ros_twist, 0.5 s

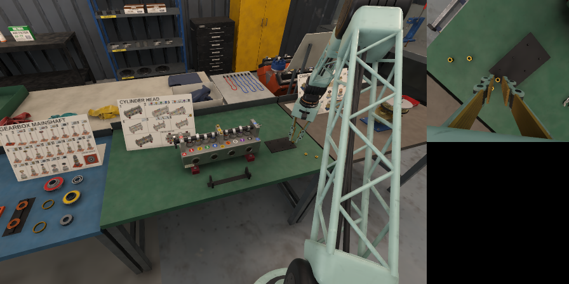R 751 -525 852, 0 0 -100, 77 64 0, 24. Base. Head -16 43. Camera 60 187 1621, 70 -20 -68, -27 -96 0

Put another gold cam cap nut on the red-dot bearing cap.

twist: {linear: {x: 0.001, y: -0.001, z: -0.034}, angular: {x: -0.01, y: -0.01, z: -0.01}}
gripper: {position: 0.000}
cmd_vel: {linear: {x: 0.000, y: 0.000}, angular: {z: 0.000}}
head: {pan: 0.00, tilt: 0.00}
